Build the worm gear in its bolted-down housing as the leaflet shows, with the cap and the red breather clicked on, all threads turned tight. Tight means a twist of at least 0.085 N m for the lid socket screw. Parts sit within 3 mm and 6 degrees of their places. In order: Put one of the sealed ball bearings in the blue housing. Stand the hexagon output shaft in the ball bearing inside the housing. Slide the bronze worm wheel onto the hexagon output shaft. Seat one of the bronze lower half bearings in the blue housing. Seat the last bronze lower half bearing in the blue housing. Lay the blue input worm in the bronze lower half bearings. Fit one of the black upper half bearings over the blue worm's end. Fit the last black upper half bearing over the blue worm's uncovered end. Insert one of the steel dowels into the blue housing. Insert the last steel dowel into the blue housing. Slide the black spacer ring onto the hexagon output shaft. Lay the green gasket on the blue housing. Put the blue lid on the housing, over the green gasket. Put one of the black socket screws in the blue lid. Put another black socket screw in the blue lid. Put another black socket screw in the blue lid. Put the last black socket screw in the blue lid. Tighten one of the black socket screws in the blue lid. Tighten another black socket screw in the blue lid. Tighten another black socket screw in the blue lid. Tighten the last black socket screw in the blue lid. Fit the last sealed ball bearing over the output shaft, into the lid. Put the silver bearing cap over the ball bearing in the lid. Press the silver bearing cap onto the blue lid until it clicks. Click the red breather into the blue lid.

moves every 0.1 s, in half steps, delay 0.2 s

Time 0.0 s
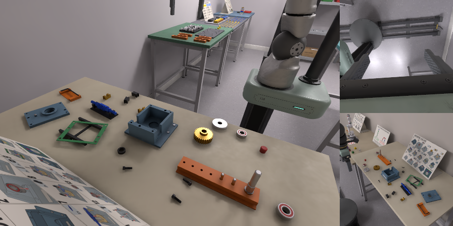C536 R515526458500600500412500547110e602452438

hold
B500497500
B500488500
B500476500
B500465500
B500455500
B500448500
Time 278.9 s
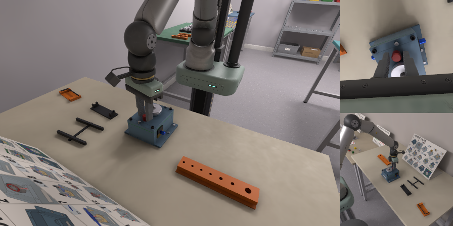C536 R482586363500600500427500568026e524472421

R501460503
R506444508500500500525
R512432523
R517430537500500500520
R521438540
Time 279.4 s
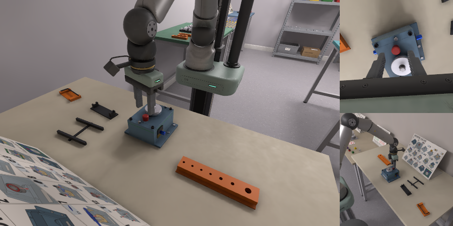C536 R483576365500600500427500568054e526466428

R520448536502500501506
R513466525
R507480517501500498500
R504490508
hold
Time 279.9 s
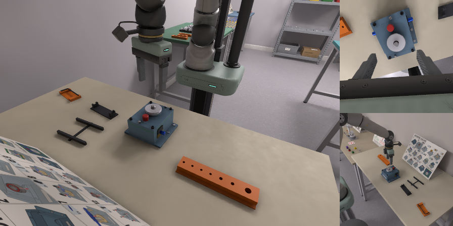C536 R487562373500600500427499568080e530459439

hold
hold
hold
hold
hold
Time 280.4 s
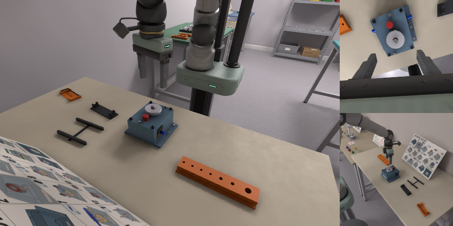C536 R488561374500600500427500568080e530459441

hold
hold
hold
hold
hold
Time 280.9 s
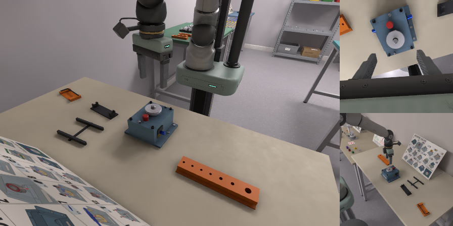C536 R488561374500600500427500568080e530459441

done
